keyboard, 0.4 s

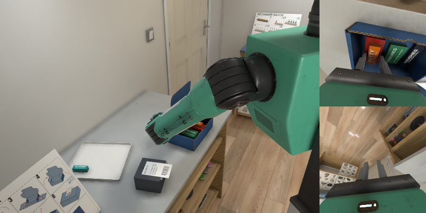R 577 711 1107, -12 92 36, -95 0 -31, 26. L 139 776 1115, -24 96 15, -55 0 -84, 39. Base. Camera 1649, -4 52 86, 100 7 0

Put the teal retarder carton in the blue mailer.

L> a35 r55 s56 q1
